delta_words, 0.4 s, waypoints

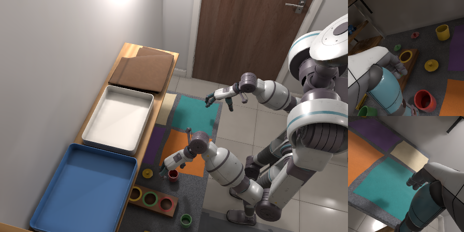R 321 1409 1071, 0 100 0, -97 0 23, 119, tips 21 -14 152, 30 130 154, 6 130 155. L 47 1395 653, 0 100 0, 89 0 46, 85, tips 21 -6 153, 30 -111 155, 6 -111 154. Base. Camera 1522, 3 82 58, 100 -4 0

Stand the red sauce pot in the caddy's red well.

R right 0 tipaway 0 L right 3 down 16 away 15 cw 1 open 1t500500500i500500500m500500500
